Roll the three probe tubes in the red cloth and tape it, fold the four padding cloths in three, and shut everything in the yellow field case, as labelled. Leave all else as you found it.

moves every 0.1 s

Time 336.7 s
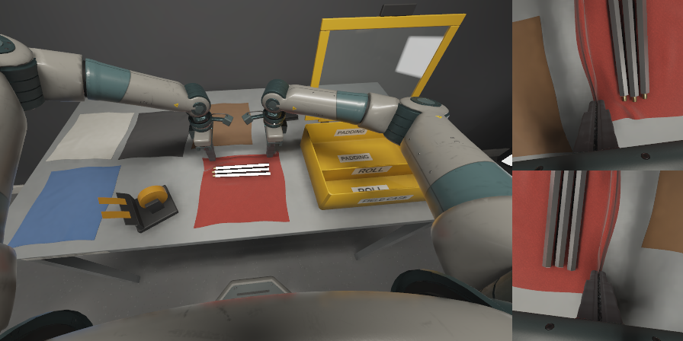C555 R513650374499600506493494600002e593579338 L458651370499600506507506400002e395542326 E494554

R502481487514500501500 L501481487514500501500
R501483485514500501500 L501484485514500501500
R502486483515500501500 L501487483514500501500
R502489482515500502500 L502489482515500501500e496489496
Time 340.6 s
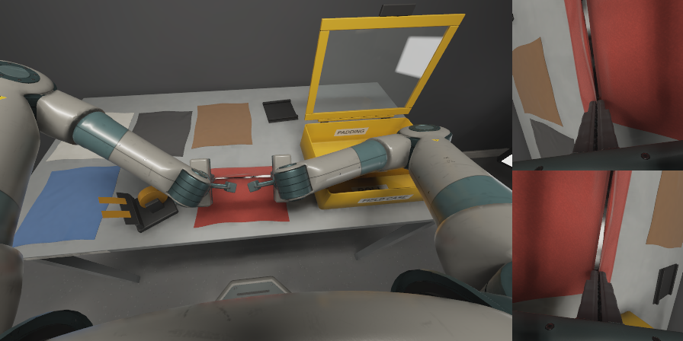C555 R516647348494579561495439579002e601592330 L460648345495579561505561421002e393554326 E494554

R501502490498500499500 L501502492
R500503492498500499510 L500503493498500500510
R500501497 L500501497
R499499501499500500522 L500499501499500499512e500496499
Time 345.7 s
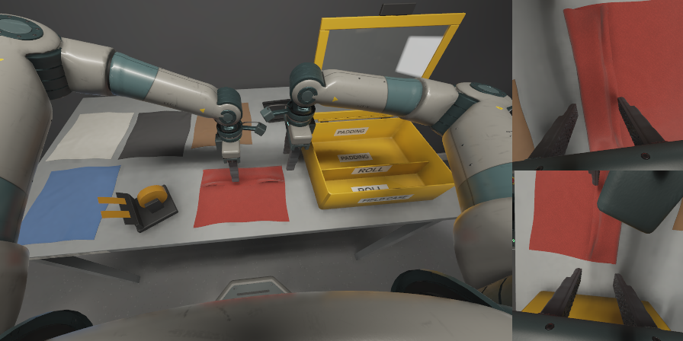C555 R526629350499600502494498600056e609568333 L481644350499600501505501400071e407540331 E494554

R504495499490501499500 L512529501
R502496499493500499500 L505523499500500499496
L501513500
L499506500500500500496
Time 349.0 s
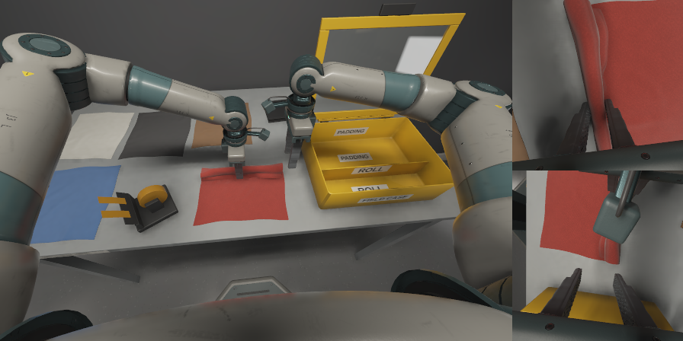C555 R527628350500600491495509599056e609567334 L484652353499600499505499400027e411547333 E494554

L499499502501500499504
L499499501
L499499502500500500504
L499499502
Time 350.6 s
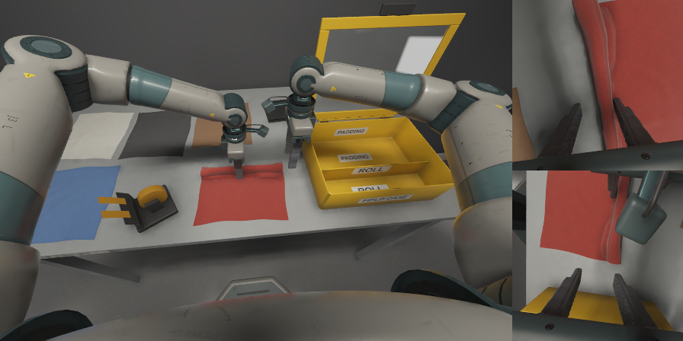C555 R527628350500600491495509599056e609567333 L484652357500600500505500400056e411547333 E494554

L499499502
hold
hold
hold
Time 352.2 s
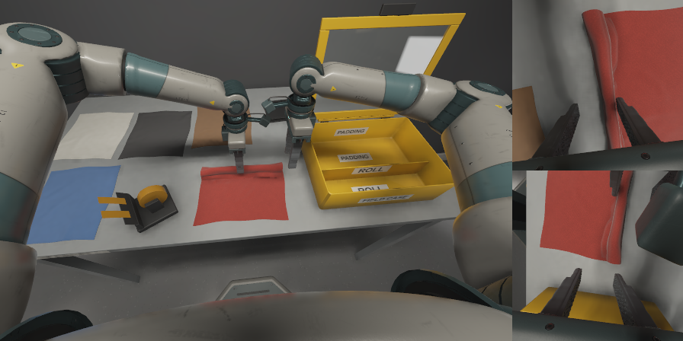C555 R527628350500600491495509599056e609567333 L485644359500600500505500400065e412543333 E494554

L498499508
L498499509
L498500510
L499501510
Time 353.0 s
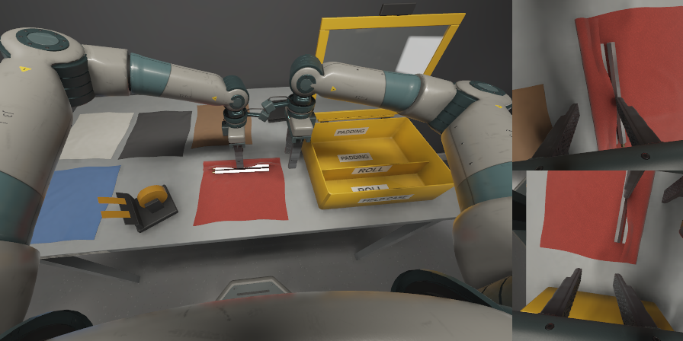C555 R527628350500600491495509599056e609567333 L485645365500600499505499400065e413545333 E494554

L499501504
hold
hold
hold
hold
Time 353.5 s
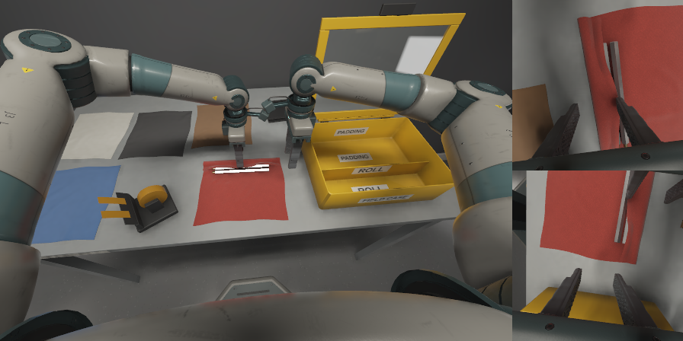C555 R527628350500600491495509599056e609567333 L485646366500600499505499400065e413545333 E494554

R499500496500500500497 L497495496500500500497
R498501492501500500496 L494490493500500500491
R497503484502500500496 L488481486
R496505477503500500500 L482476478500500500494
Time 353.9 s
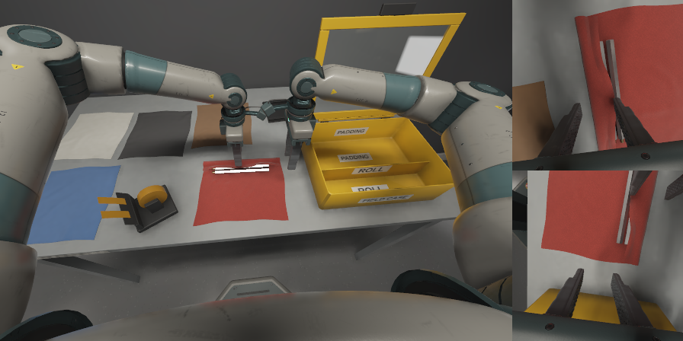C555 R527628348500600492495508600049e609567333 L483643364500600499505499400056e411543332 E494554

R495508470503499500496 L475479468e470481489
R493510465503499500500 L470486460500499500493e464483486
R492513463504500500496 L465493452e461488484
R491514462504500500500 L463498447500499500494e459491482
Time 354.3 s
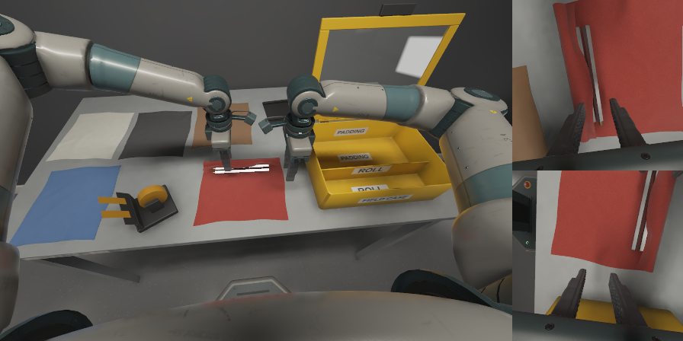C555 R525632338500600496494504600041e609570333 L474638352500600500506500400037e401538329 E494554

R490515464504500500496 L463499443e457494480
R490516464503499501500 L464501441499500500494e461495480
R489517464502500500496 L469501440
R489518465 L474502440499500500495
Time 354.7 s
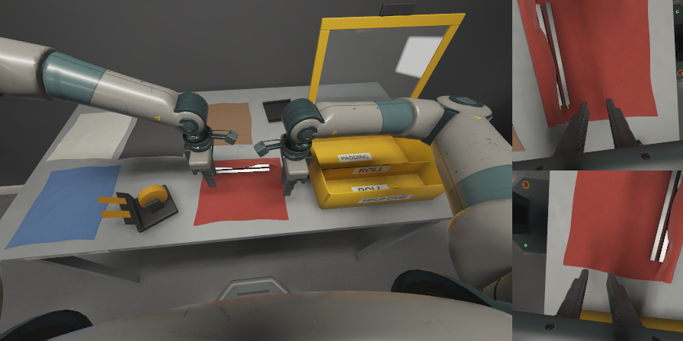C555 R522637327500600500494500600033e607575333 L463639335500600500506500400026e388535323 E494554

R488519466500500500496 L483505441
R487520467 L490508443
R488520469500500500496 L496516448e496516500
R488519473 L499522454e502520504
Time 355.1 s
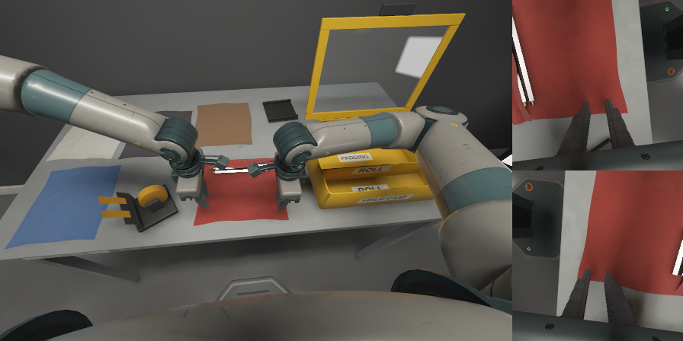C555 R519643318500600500494500600025e601582334 L460641320500600500506500400026e383538320 E494554

R491515479 L501522465
R493510485 L502517475
R496505491 L501510485
hold
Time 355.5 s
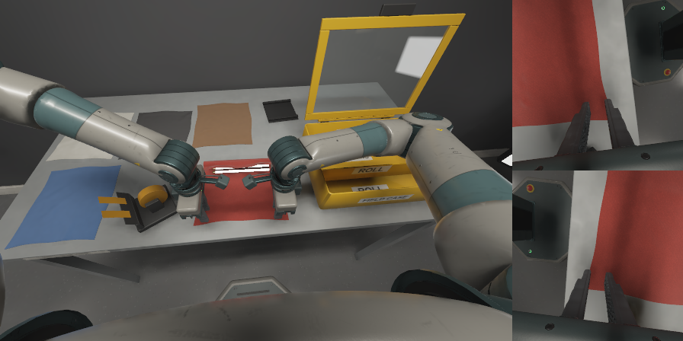C555 R516647313500600500494500600025e597586334 L460647310500600500506500400026e384543321 E494554

hold
hold
R500500499
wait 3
L501499500
R501500500
hold
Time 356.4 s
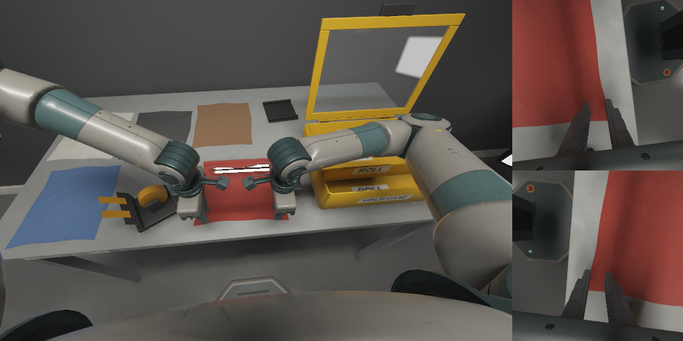C555 R516647313500600500494500600025e597587334 L460648310500600500506500400026e384544322 E494554

hold
hold
hold
R500504499 L500505499
R500510500 L500511499
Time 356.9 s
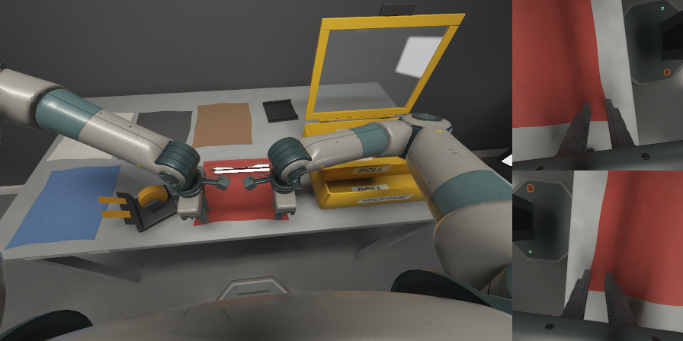C555 R516648313500600500494500600025e597587334 L460648310500600500506500400026e384544322 E494554

R500515500 L500516499
R500516500 L501516499
R500512499 L500512499
R500508499500500501495 L500507499500499500494
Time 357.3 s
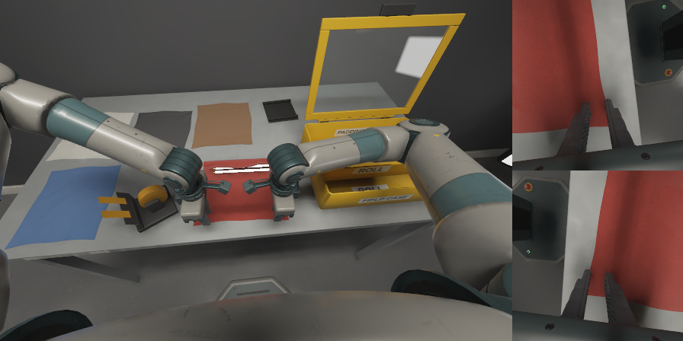C555 R516653313500600500494500600022e598589332 L460653310500600500506500400026e385548322 E494554

R500503500 L500503500
R500501501500500500496 L500502501500500500490
R500501502 L500502502
R500501503500500500496 L500502503500500500497
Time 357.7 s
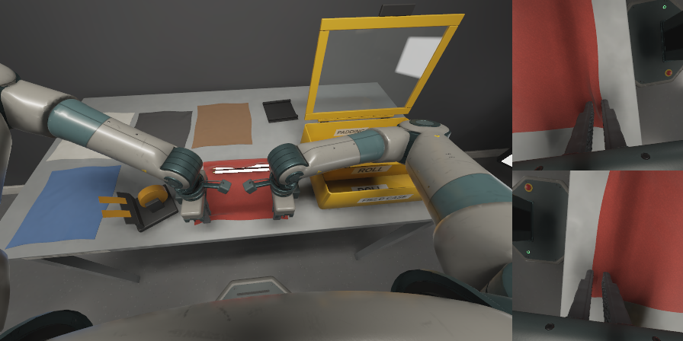C555 R516653314500600500494500600012e598590332 L460653311500600500506500400012e385549322 E494554

R500501503 L499502503
R500501503500500500497 L499502503500500500497
R500501503 L499502503
R500501503500500500497 L499502503500500500497
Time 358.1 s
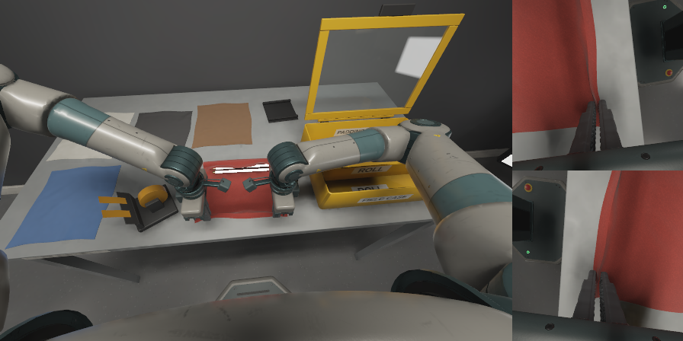C555 R516653315500600500494500600002e598590332 L460653312500600499506499400002e384549322 E494554

R500501503 L499502503
R500501503500500500505 L499502503501500500505
hold
hold
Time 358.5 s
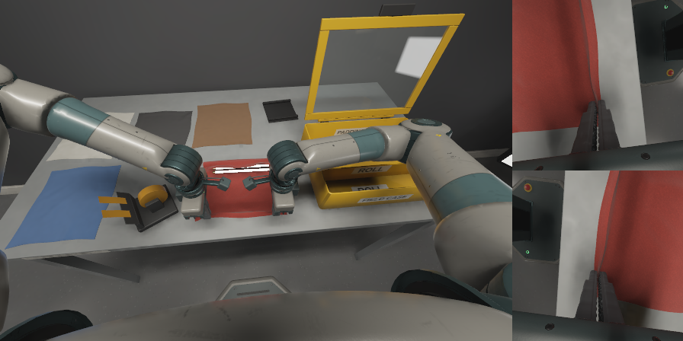C555 R516653315500600499494501600004e599589332 L460653313500600500506500400004e384548322 E494554

hold
R501501500501500500497 L500502500500500500495
hold
R501501500
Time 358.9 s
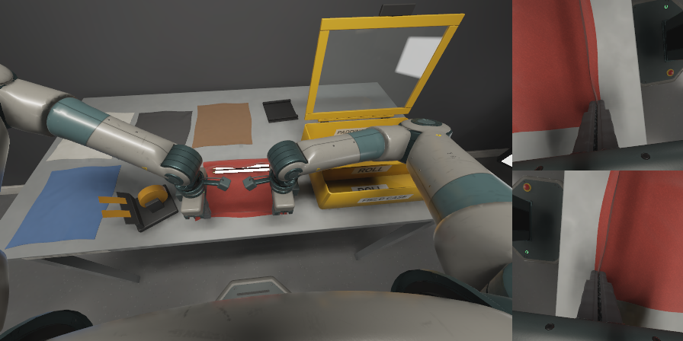C555 R516653316499600500494500600001e599589332 L460653313500600500506500400002e384548322 E494554

hold
hold
R500501500500500500506
hold
hold
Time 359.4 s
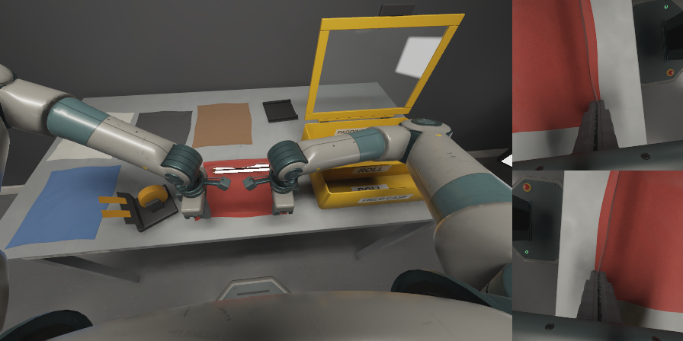C555 R516653316499600500494500600002e599589332 L460653313500600500506500400002e384548322 E494554

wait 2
R501498500 L500498500e502495501
R501493501 L500493501
R500484503 L500484503
R500474505 L500474505
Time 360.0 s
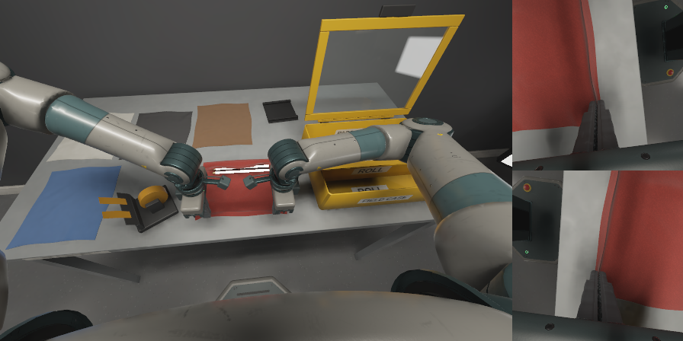C555 R516651316499600500494500600002e599589332 L460651313500600500506500400002e385547322 E494554

R499465510 L499466510
R499461516 L499461516
R499459522 L498460522
R499460526 L498460526e495467491
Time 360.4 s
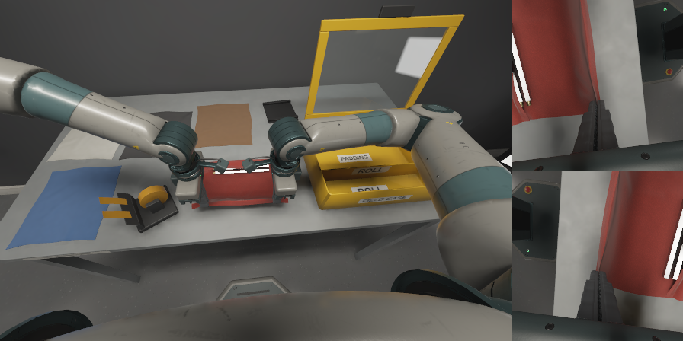C555 R515640321499600500494500600002e599581335 L459640319500600500506500400002e383538320 E494554

R499461529e501468509 L498461529e496469491
R498462530 L498462531e498471492
R498464533 L498464533
R498467535 L498466535
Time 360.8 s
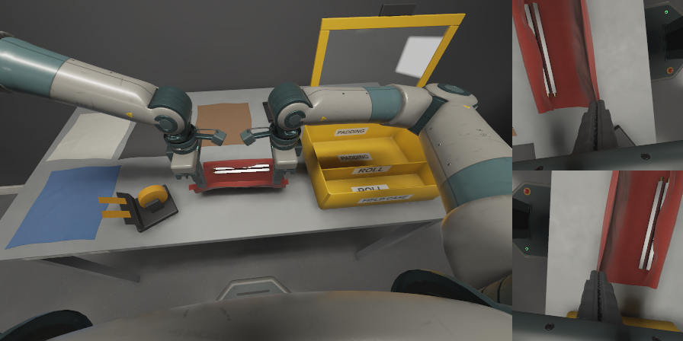C555 R515628331499600500494500600002e599571338 L459628329500600500506500400002e381528317 E494554

R498471537500500500500 L497471537
R498475539499500500500 L498475539499500500500
R498479541498500499500 L497479541498500500500
R498482543497500499500 L498482543497500500500
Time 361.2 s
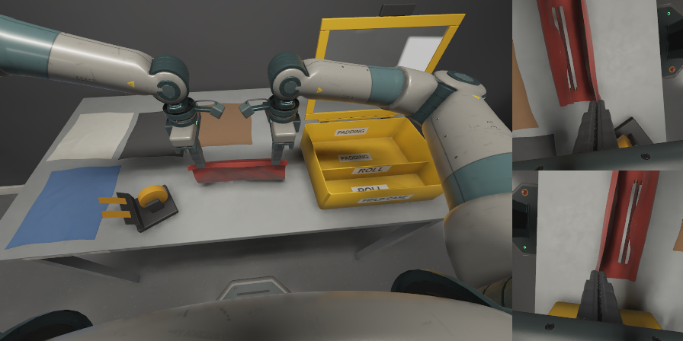C555 R514620344500600498494502600002e598565339 L458620341500600498506498400002e382525316 E494554

R498485544497500499500 L498486544497500500500e511500507
R498489545497500500500 L497490545497500500500e515503510
R498495545497500500500 L497495545497500500500e516505511
R497500546497500500500 L497500546497500500500
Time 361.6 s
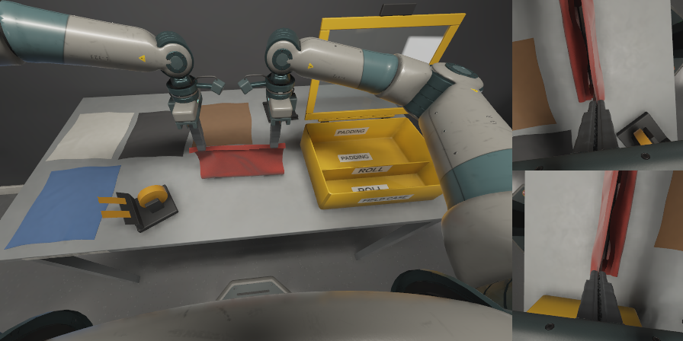C555 R514617356500600494494506600002e595562340 L458617353501600494506494400002e385525318 E494554

R497507545 L497507545497500500500
R497512545498500500500 L497512544497500500500
R497516542498500500500 L497516542497500500500
R498520540497500499500 L497519540497500500500
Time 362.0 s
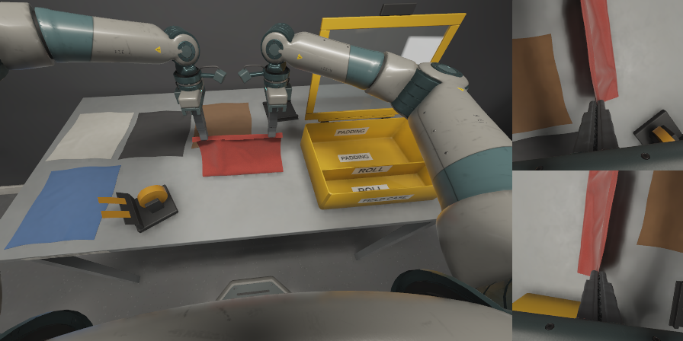C555 R513621372500599490494510599002e590562342 L457621369501599489506489401002e392530323 E494554

R498525536 L497525537
R499530534498500499500 L498530534498500500500
R498535531 L498535530
R499537528499500500500 L498537527499500500500
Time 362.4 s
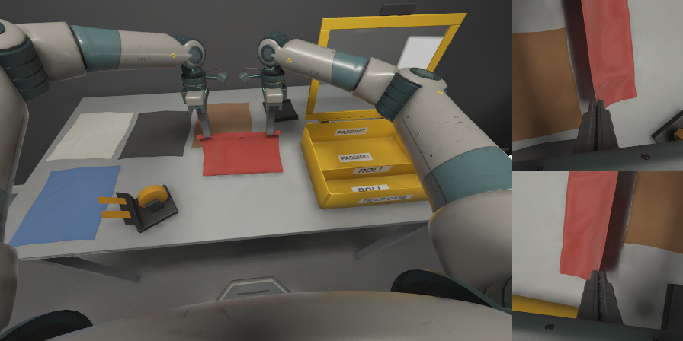C555 R512630382501599487494514599002e583566343 L456630380501599486506486401002e399538328 E494554

R499537523 L498537523
R500534519500500500500 L499534518
R500527513 L499527513500500500500
R500519508 L500519508
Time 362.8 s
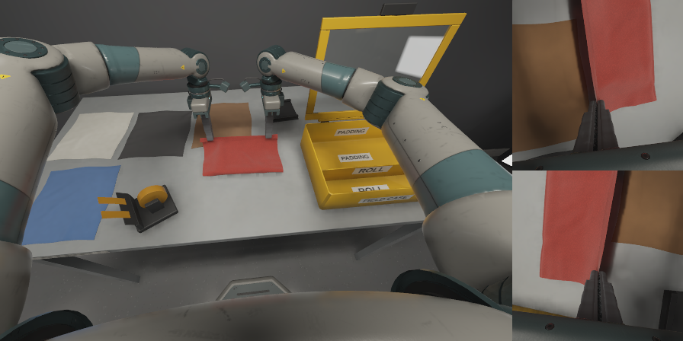C555 R512640388501599486494514599002e578570343 L456641385501599485506485401002e404547330 E494554

R500510503
L500504501
hold
hold
hold
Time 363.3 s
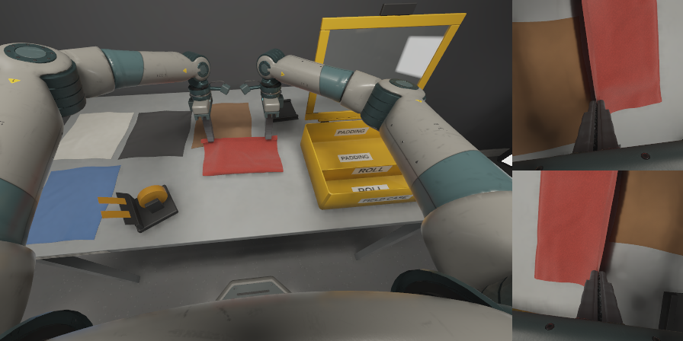C555 R512642389501599486494514599002e577572344 L456643387501599486506486401002e406549331 E494554

R500499501 L500499500
R500499502 L500499501
R500500505 L499500504
R499501507 L499501507
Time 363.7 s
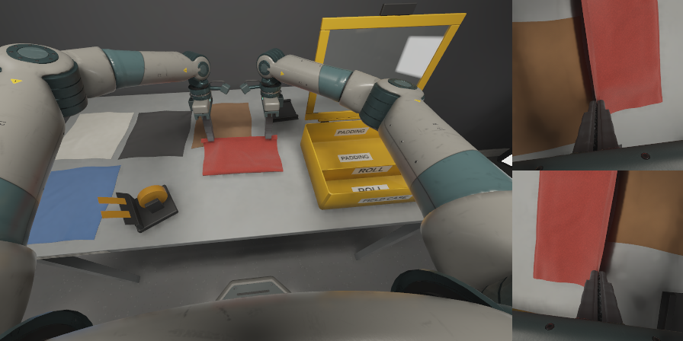C555 R512642390501599486494514599002e576572344 L456643387501599486506486401002e406549331 E494554

R499503509 L499503509
R500505509 L499506509
R500508507 L499508507
R500510504 L500510504
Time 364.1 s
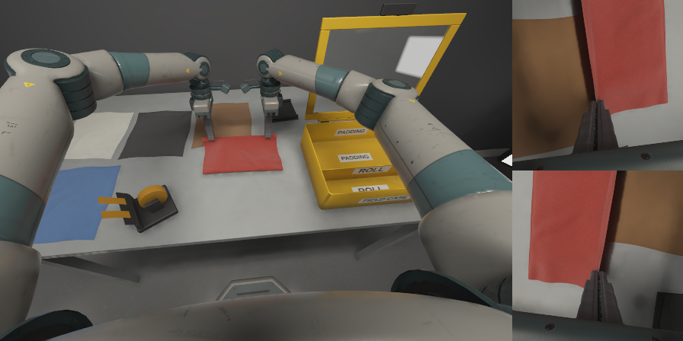C555 R512644393501599486494514599002e574572344 L456644390502599485506485401002e409552332 E494554

R500511502 L500510502
R500511500 L500511500
R500509499 L500509499
R500507499500500500512 L500507499500499500512
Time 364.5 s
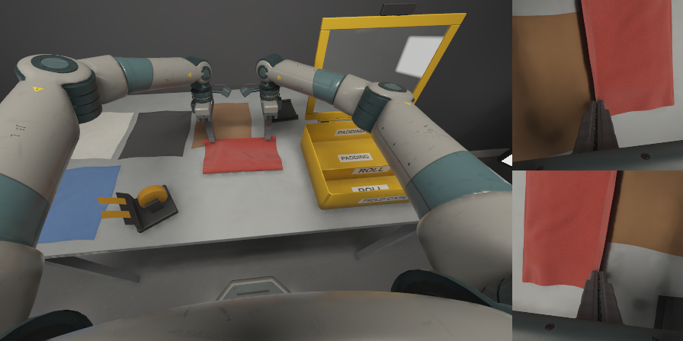C555 R512648394501599486494514599002e572574344 L456648391501599486506485401005e410554332 E494554

R500503500 L500503500
R500500502500500500519 L500500502500500500516
R500499503 L500499503
R500498503 L500498503
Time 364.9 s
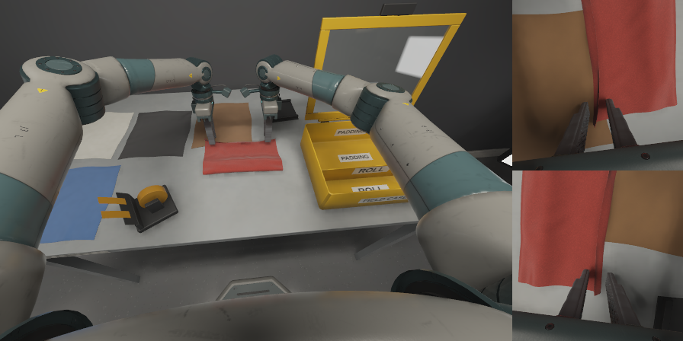C555 R512649395501599486494514599029e572574344 L456649392501599485506485401030e411555332 E494554

R500498502
hold
hold
hold
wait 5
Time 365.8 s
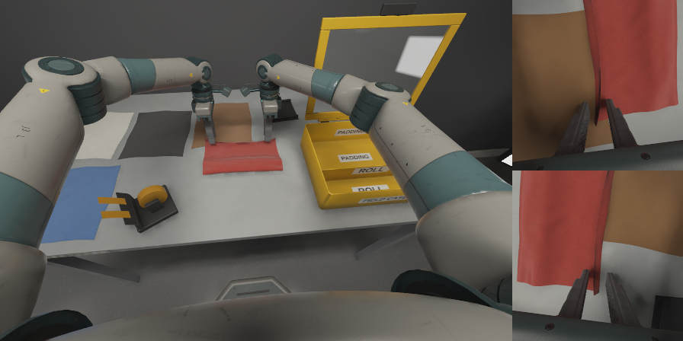C555 R512649395501599486494514599029e571574344 L456649392501599485506485401030e412555333 E494554

R500494499500500500503 L499493499501500500503
R500487499500500500506 L499487499501500500508
R501477500 L499478500
R503468499501500500500 L501472498501500500508e499482500
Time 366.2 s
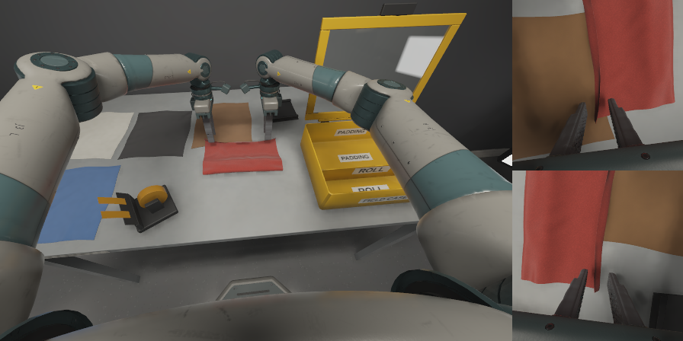C555 R512646395501599486494514599035e571572344 L455646392501599486506486401038e411553332 E494554

R507464493503500500500 L507470488503500500500
R513464484505500501500 L514471476506500501509
R520467470507500501500 L524476461508500501500
R525470458508500501500 L531480451509500501507
